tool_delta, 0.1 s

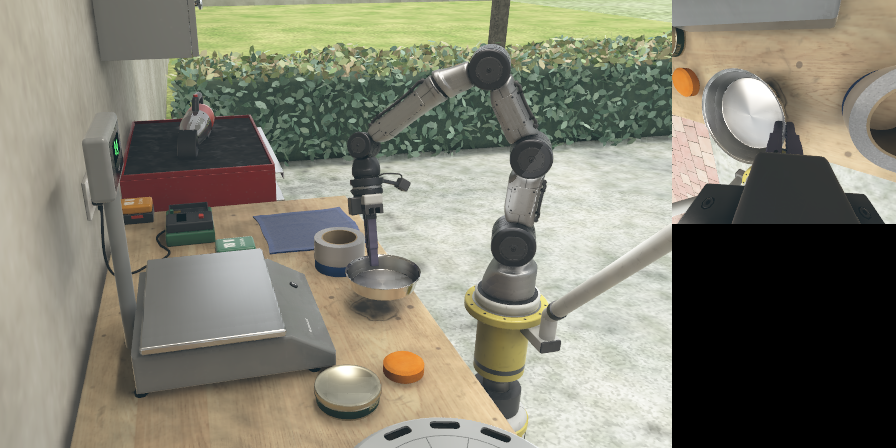R 75 586 1177, 8 94 -33, -22 34 92, 4. Camera 659, 0 39 92, 100 0 0

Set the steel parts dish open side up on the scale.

R503498495501501502496
